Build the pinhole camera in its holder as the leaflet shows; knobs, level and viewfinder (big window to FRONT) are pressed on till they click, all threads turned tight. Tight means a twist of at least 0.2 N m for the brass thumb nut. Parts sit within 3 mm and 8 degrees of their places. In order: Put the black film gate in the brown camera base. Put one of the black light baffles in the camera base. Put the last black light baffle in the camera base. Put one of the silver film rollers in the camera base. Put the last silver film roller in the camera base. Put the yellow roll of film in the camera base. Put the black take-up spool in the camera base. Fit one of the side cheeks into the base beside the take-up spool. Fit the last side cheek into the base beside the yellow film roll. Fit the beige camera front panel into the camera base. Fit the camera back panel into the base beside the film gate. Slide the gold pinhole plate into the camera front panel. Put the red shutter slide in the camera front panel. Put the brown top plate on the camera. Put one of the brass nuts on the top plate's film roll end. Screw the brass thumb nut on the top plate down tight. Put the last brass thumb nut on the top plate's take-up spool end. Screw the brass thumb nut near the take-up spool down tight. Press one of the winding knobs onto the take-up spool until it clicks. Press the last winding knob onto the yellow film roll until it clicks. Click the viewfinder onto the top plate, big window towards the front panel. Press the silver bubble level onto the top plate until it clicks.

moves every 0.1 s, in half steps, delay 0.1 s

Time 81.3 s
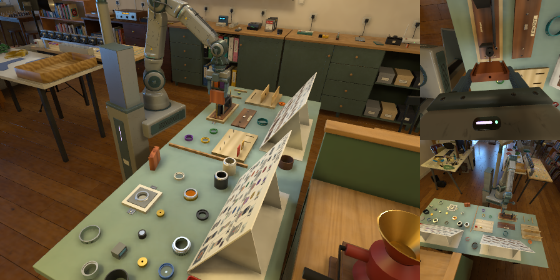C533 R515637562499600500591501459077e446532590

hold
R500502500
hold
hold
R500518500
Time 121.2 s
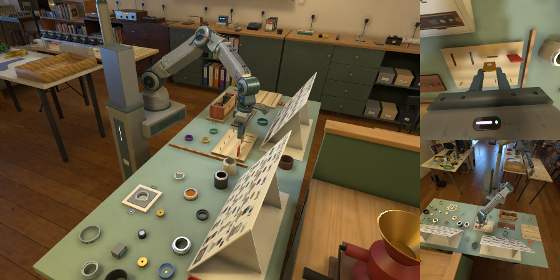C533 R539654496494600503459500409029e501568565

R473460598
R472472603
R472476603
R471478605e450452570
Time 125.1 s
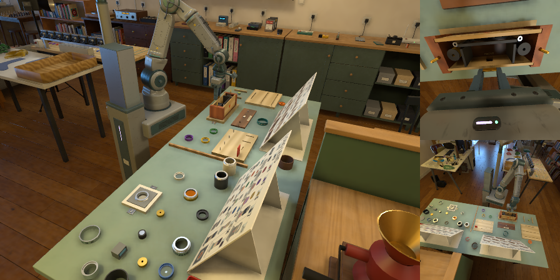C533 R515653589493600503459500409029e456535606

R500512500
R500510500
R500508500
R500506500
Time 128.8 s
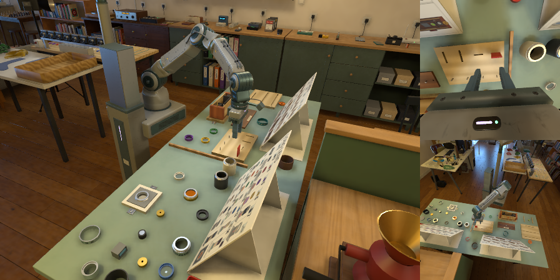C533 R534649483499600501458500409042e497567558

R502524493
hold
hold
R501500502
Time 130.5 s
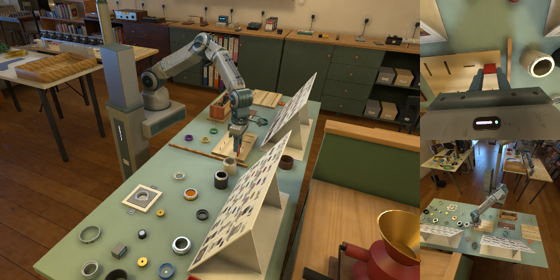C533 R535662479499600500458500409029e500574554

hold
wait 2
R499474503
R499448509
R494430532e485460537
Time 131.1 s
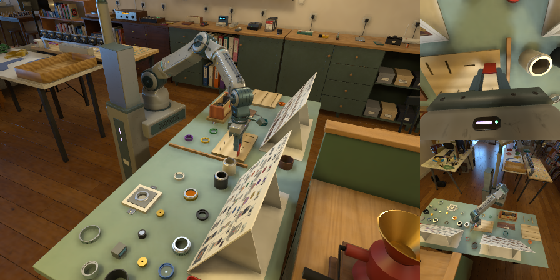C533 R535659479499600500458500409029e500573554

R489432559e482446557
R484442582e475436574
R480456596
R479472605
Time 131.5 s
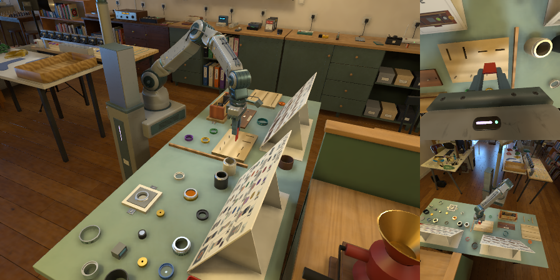C533 R532646492500600500458500409029e495562565

R479478609
R479482609
R478482607
R480482607
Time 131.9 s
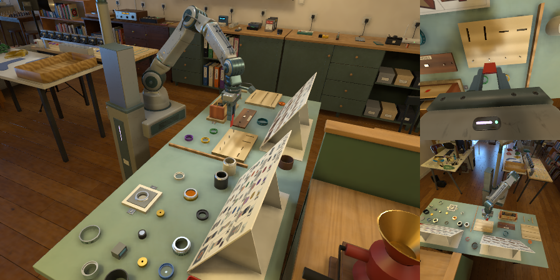C533 R528642514500600500458500409029e486550581

R481482608
R479482609
R478482607
R478482607
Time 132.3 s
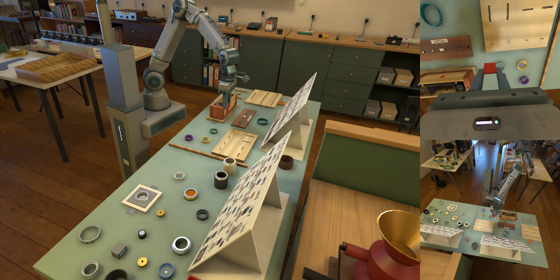C533 R524638536500600500458500409029e473541593

R481482608
R481482608
R479482609
R479484609
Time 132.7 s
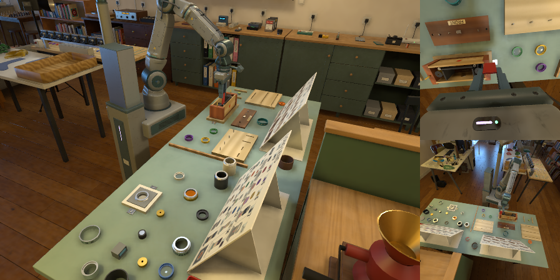C533 R520635559500600499458499409029e456534597

R478486607
R480498607
R480512602
R485536579
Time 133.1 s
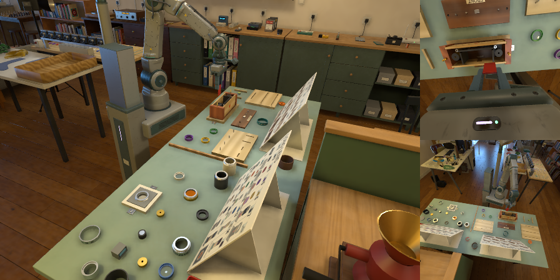C533 R516633580500600499458499409029e441531592

R490554550
R495558523
R498548507
R500528500
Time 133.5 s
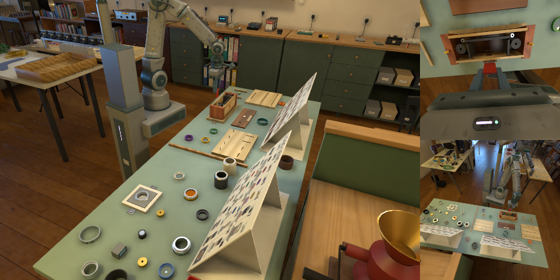C533 R514643590499600499458499409029e444531596

hold
hold
R500500500
hold
hold
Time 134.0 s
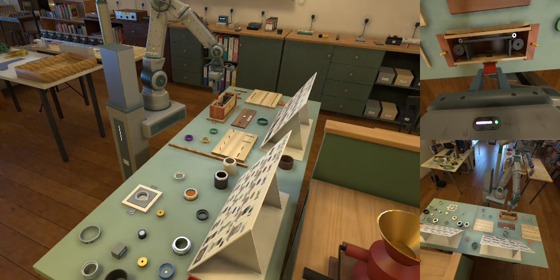C533 R514646590500600500458500409029e446532599

hold
R500502500
R500504500
R500508500
R500510500
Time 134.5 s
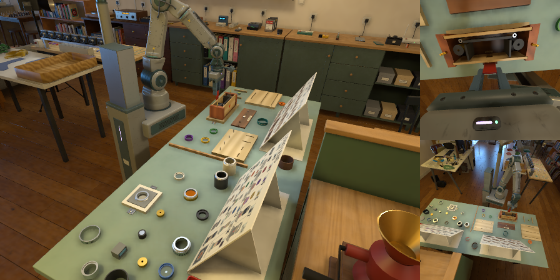C533 R514646590499600500458499409029e447532599

R499512498
R499512498
R500512500
R500512500
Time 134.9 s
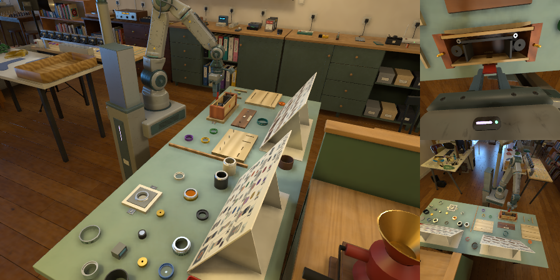C533 R514649590500600500458500409029e448533601

R500512500
R500512500
R500512500
R500512500
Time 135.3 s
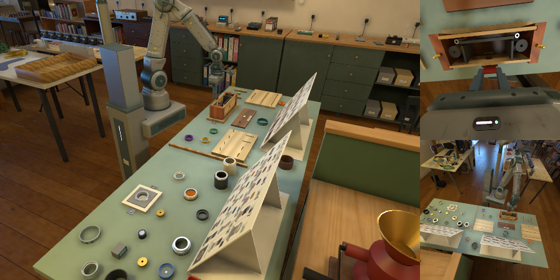C533 R514651590499600500458499409029e450533602

R500510500
R500510500
R500510500
R500508500
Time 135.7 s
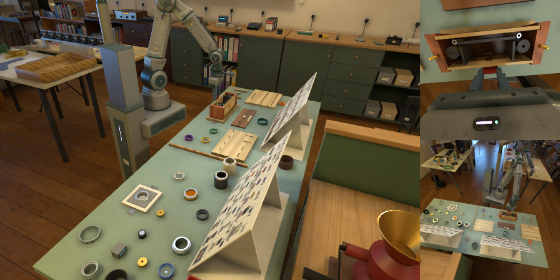C533 R514654590499600500458499409029e452534603

R500506500
R500504500
R500504500
hold
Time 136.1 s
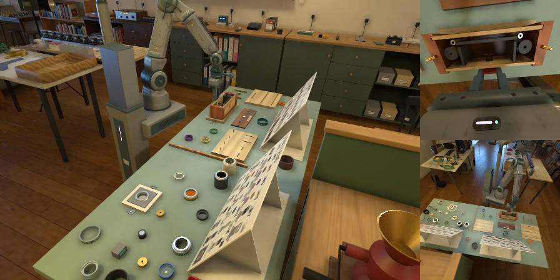C533 R514655590499600500458500409029e454534604

hold
hold
R500500500500500500510
R500500500500500500507
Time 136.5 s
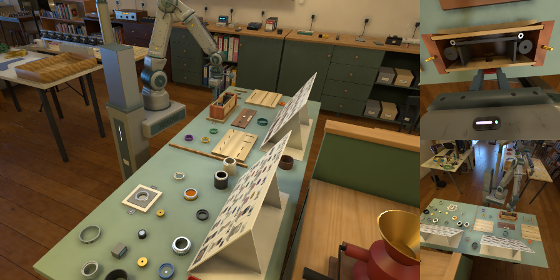C533 R514655590500600500458500409029e454534604

hold
hold
hold
hold
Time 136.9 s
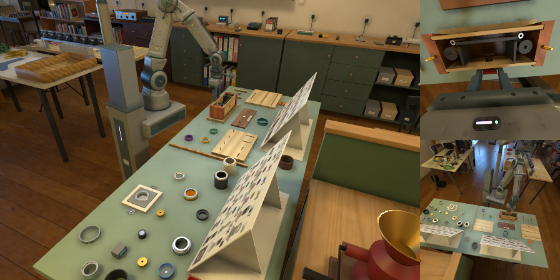C533 R514655590500600500459500409036e454534604

hold
R500474500
R503448497500496500500
R513434489500482500500
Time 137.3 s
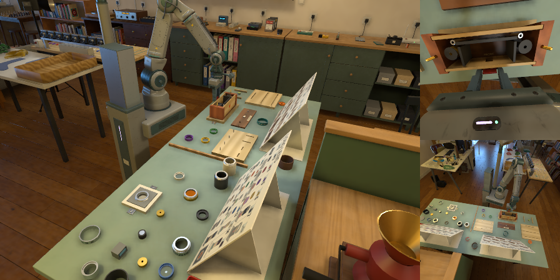C533 R514654590499600500458499409036e452534603

R529440479500464500500
R545458470501446502500
R552478461501436502512
R558496459500430500500
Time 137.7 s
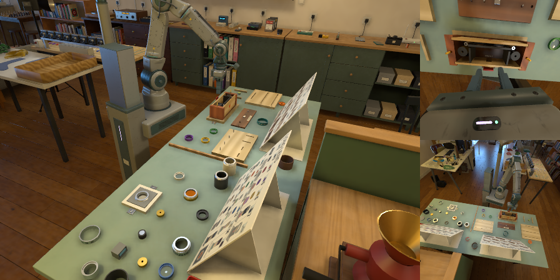C533 R519642586499600500481500402036e449533599

R560506458500430500524
R557512457500428500500e566524513
R557516457500428500536
R557520457499428498500
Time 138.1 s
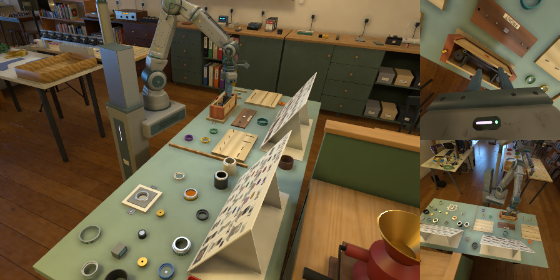C533 R531642577498600500530501405050e462537603

R557528457499430498512
R558540459499430498500
R556554459500430500512
R547572465500442500500
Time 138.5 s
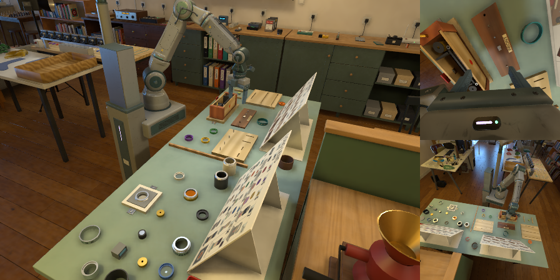C533 R543648568499600500573501431084e476543600

R533586474499458498500
R519578487499476498500
R507556495
R500528500
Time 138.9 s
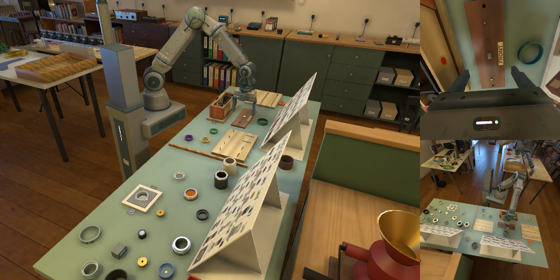C533 R550664563498600500591502458096e489551595

R498510501
hold
hold
hold
R498512501
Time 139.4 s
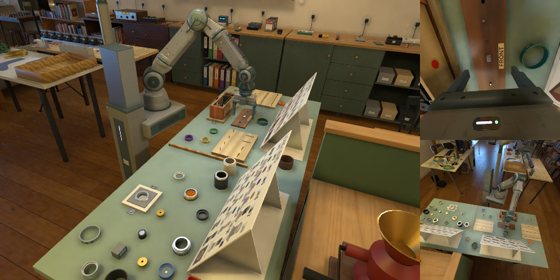C533 R550667563499600500591501458096e491553595

R498524501502500499500
R499528498
R501522497
R500512500
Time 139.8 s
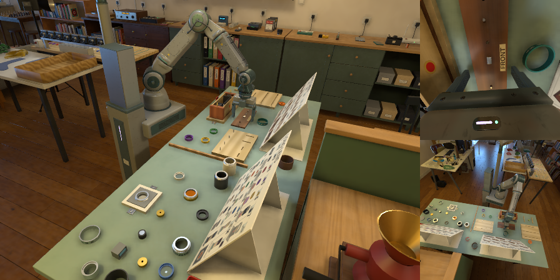C533 R550671563499600501591501458096e493554594

hold
hold
R500500500499500498460
R500500500499500498460
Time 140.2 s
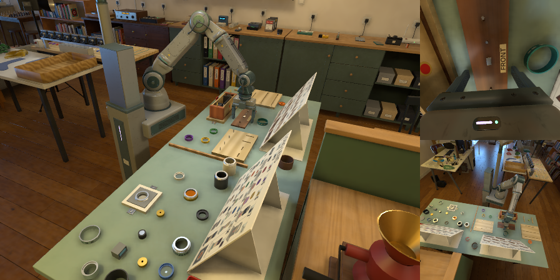C533 R550673563499600501591501458096e493555594

R500500500500500500460
R500500500500500500490
R500500500500500500490
R500500500500500500490
